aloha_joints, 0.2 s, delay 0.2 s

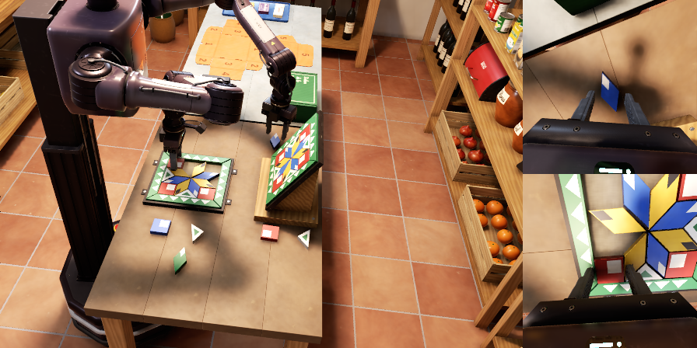R joints 85 2 -116 122 -70 -18 33, 218 2 34, 0 0 -100, -8 -100 0, 55. L joints 96 23 -125 78 -59 12 27, 546 163 44, 0 0 -100, 87 -49 0, 50. Torso joints 749. Base. Camera 421 -1185 1073, 5 74 -67, 100 0 7
[1.681, 0.403, -2.190, 1.359, -1.023, 0.213, 0.477, 0.45, 1.484, 0.037, -2.025, 2.134, -1.227, -0.320, 0.573, 0.50, 0.749, 0.000, 0.000, 0.000]

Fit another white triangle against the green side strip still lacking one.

[1.680, 0.401, -2.190, 1.358, -1.024, 0.213, 0.477, 0.45, 1.563, 0.156, -2.020, 2.243, -1.218, -0.286, 0.355, 0.45, 0.749, 0.000, 0.000, 0.000]
